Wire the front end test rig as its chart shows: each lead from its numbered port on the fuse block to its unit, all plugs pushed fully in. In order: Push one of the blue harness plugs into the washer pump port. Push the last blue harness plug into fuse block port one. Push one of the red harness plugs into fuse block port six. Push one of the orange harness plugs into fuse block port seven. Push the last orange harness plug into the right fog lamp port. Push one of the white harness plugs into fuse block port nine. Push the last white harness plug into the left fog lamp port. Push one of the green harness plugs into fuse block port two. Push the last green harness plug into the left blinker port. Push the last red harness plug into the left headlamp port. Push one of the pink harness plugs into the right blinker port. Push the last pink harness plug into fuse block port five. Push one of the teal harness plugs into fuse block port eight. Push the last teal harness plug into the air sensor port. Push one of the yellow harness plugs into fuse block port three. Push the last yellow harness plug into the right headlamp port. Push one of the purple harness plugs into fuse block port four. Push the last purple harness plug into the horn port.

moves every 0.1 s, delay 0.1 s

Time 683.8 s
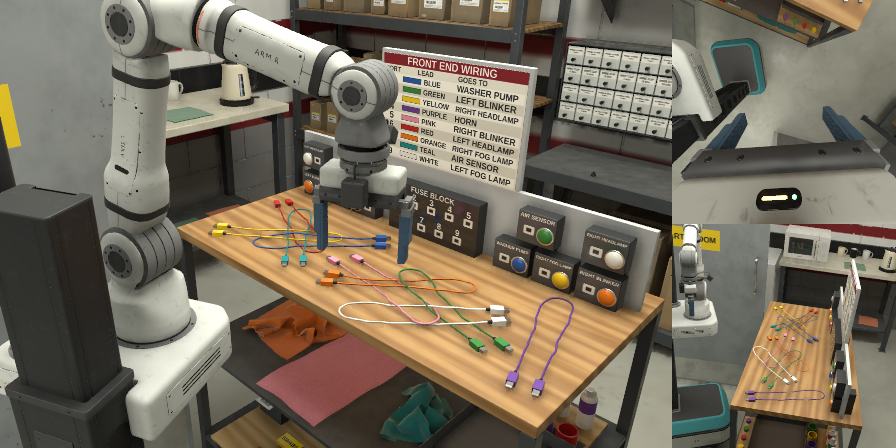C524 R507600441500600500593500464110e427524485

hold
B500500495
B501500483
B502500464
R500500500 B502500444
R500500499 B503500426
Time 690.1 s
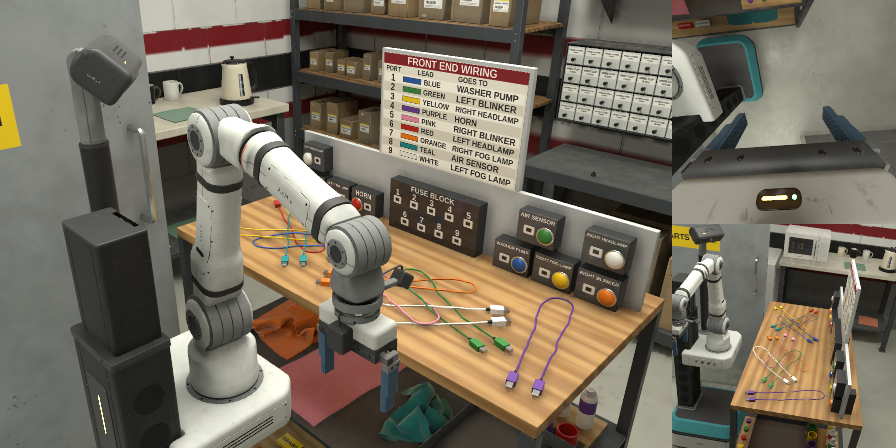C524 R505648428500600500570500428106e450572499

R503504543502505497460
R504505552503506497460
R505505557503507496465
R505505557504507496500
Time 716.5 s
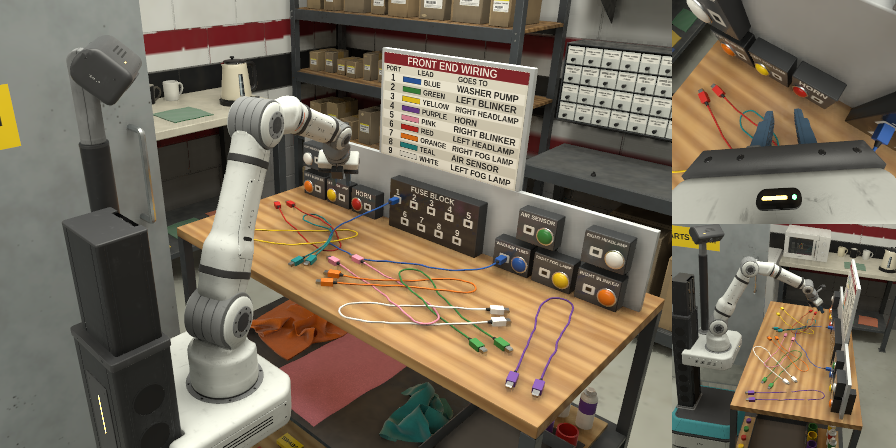C524 R502656665507580559599500489029e458580552

R467508521502480500500
R467508521502480500519
R466509520502481501500
R465510520503481501500
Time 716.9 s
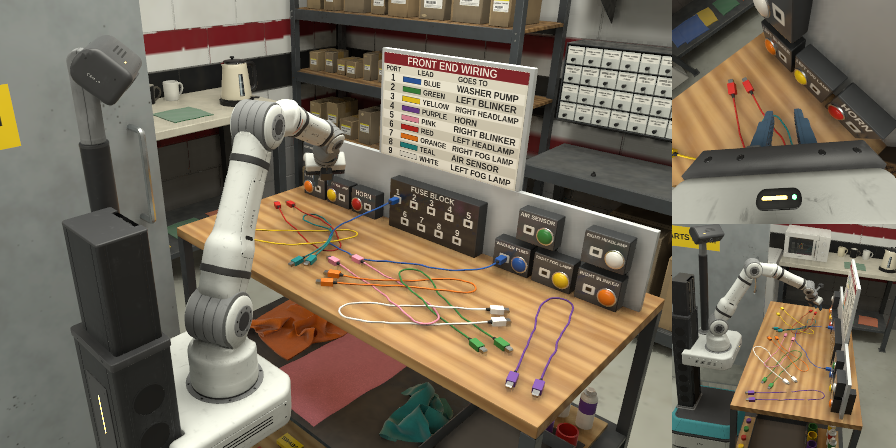C524 R488660674490579561598499517029e459583559

R466512521503481501500
R468517521502482500500
R472523520501485500500
R479525516501490501500
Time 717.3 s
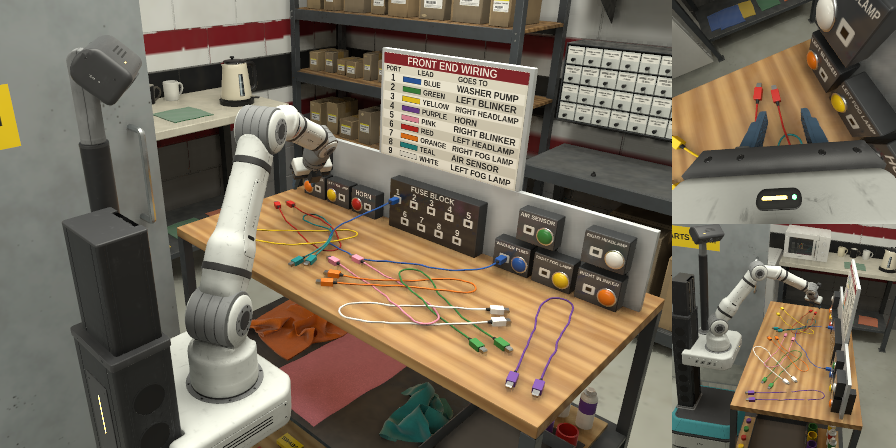C524 R474665683473577558590499543048e459589568

R488521511
R495513506501499500500
hold
R499501500500500500500
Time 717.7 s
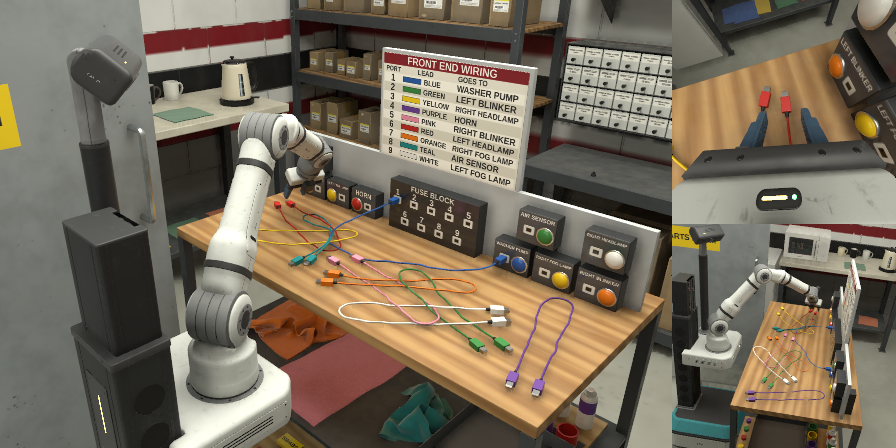C524 R467674688467576556586499551048e459594574

R500499500
hold
R500503503500499500478
R498509507500498500500
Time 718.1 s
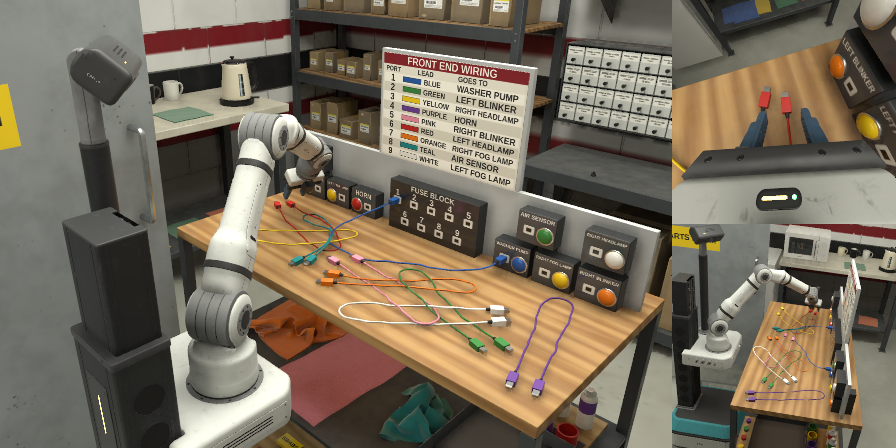C524 R467674688467576556586499552048e459594575

R496515511500497500500
R494517513500497500500
R494515512
R495512509
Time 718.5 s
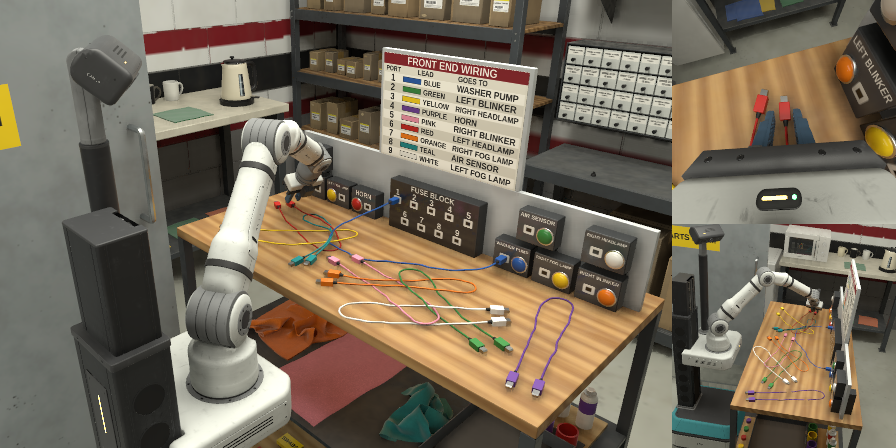C524 R465680693465576554584499555026e460598580

R497507505
hold
hold
R500500500500500500474
hold
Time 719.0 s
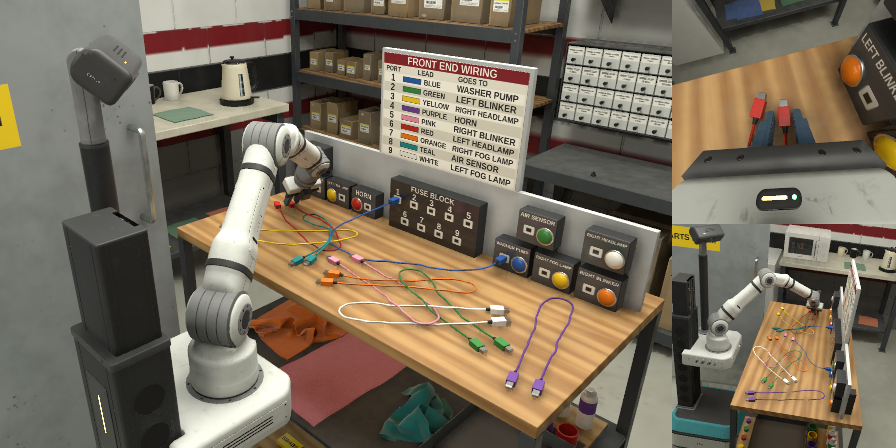C524 R464683695465576554584499555026e460601582

hold
hold
hold
hold
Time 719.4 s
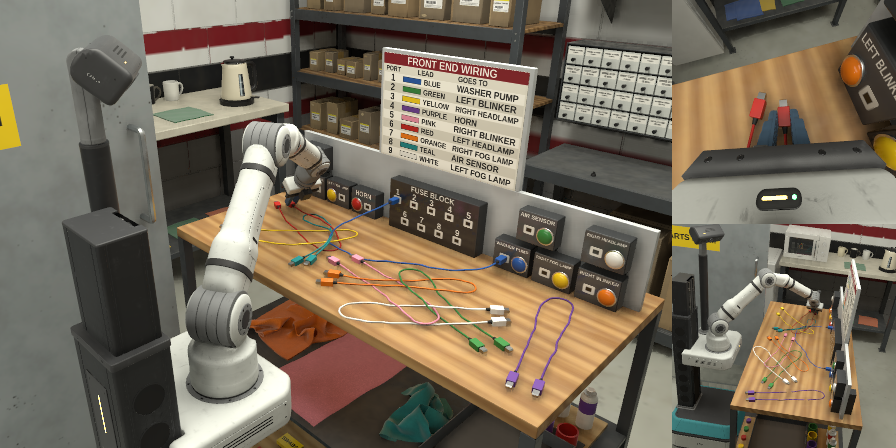C524 R464683695465576554584499555017e460601582

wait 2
R498489497
R497477493
R498463487500501500500
R500456482500503500500
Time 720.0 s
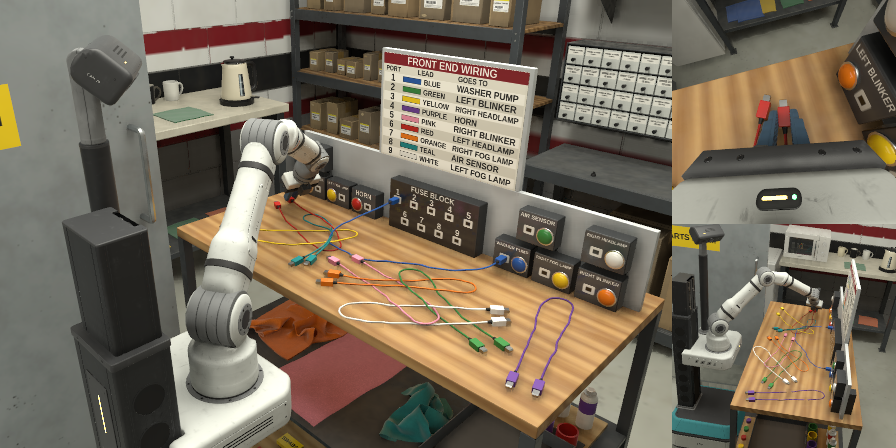C524 R464677693465576555584499555017e459599580

R507454476500507500500
R515460470500511500500
R524475469500515501500
R530489470500517500500
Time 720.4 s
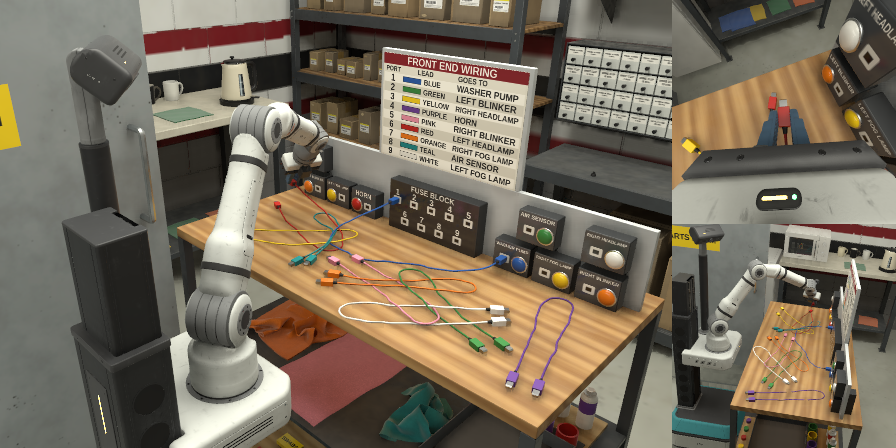C524 R468659682472576559590499544017e456588567

R532497472500518500500
R532499471500519500500
R532500471500519500500
R533500471500519500500
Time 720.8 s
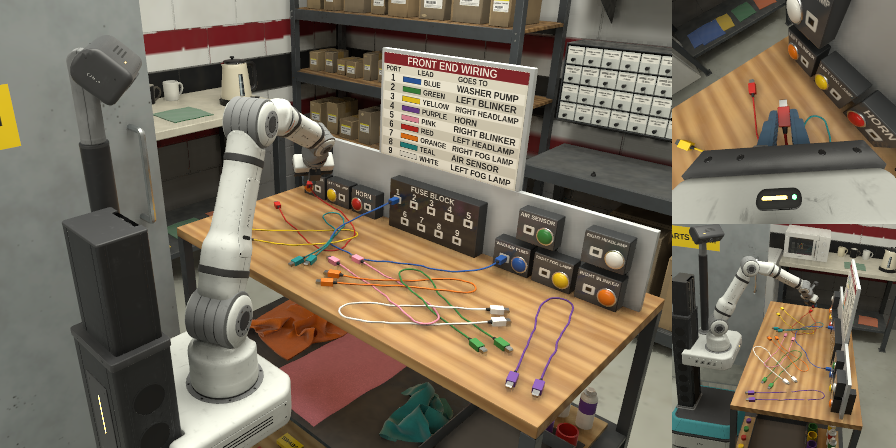C524 R482658670488575565598499518017e455581554

R533500471500519500500
R532500470500519500500
R532500470500519500500
R532500470500520500500
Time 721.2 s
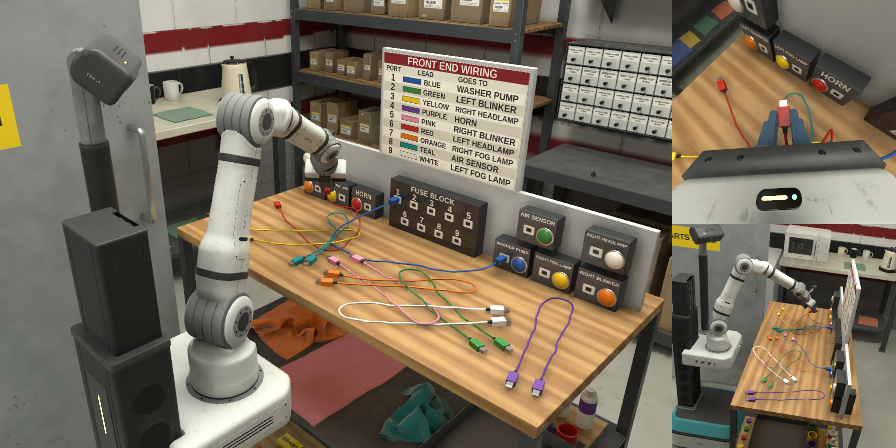C524 R496658658506575566600500491017e454577545

R533500470500520500500
R532500470500519500500
R533500469499519500500
R532500469499519500500
